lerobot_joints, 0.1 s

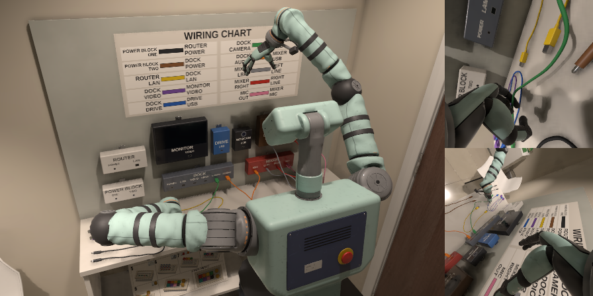R joints 141 44 -68 49 144 -117 -1, 535 -81 606, 44 -29 -85, 27 94 -19, 81, tips 13 -10 103, 18 89 104, 3 90 105. L joints 57 79 -74 117 49 -82 89, 492 370 18, 0 42 -91, -100 0 0, 10, tips 14 -23 91, 14 -55 92, 5 -37 62. Torso joints 204. Base. Camera -505 451 921, 82 -31 -48, -35 -94 1
{"right_j1.pos": 141.0, "right_j2.pos": 43.6, "right_j3.pos": -68.2, "right_j4.pos": 49.4, "right_j5.pos": 144.3, "right_j6.pos": -116.6, "right_j7.pos": -1.1, "right_grip.pos": 100, "right_thumb_x.pos": 12.6, "right_thumb_y.pos": -10.4, "right_thumb_z.pos": 103.3, "right_index_x.pos": 17.8, "right_index_y.pos": 89.0, "right_index_z.pos": 104.3, "right_middle_x.pos": 3.4, "right_middle_y.pos": 89.6, "right_middle_z.pos": 105.3, "left_j1.pos": 57.5, "left_j2.pos": 78.8, "left_j3.pos": -73.9, "left_j4.pos": 117.2, "left_j5.pos": 48.5, "left_j6.pos": -81.7, "left_j7.pos": 89.4, "left_grip.pos": 12, "left_thumb_x.pos": 14.3, "left_thumb_y.pos": -23.5, "left_thumb_z.pos": 90.6, "left_index_x.pos": 14.4, "left_index_y.pos": -55.3, "left_index_z.pos": 91.6, "left_middle_x.pos": 5.4, "left_middle_y.pos": -36.7, "left_middle_z.pos": 62.2, "t1.pos": 204.3, "forward.pos": 0.0, "left.pos": 0.0, "turn_left.pos": 0.0}

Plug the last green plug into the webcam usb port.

{"right_j1.pos": 141.0, "right_j2.pos": 43.6, "right_j3.pos": -68.2, "right_j4.pos": 49.5, "right_j5.pos": 144.3, "right_j6.pos": -116.6, "right_j7.pos": -1.1, "right_grip.pos": 100, "right_thumb_x.pos": 12.6, "right_thumb_y.pos": -10.3, "right_thumb_z.pos": 103.3, "right_index_x.pos": 17.8, "right_index_y.pos": 89.0, "right_index_z.pos": 104.3, "right_middle_x.pos": 3.4, "right_middle_y.pos": 89.6, "right_middle_z.pos": 105.3, "left_j1.pos": 58.2, "left_j2.pos": 80.7, "left_j3.pos": -73.3, "left_j4.pos": 118.4, "left_j5.pos": 50.2, "left_j6.pos": -81.9, "left_j7.pos": 88.6, "left_grip.pos": 13, "left_thumb_x.pos": 14.4, "left_thumb_y.pos": -23.3, "left_thumb_z.pos": 90.6, "left_index_x.pos": 14.8, "left_index_y.pos": -55.0, "left_index_z.pos": 91.8, "left_middle_x.pos": 5.4, "left_middle_y.pos": -36.7, "left_middle_z.pos": 61.9, "t1.pos": 204.3, "forward.pos": 0.0, "left.pos": 0.0, "turn_left.pos": 0.0}
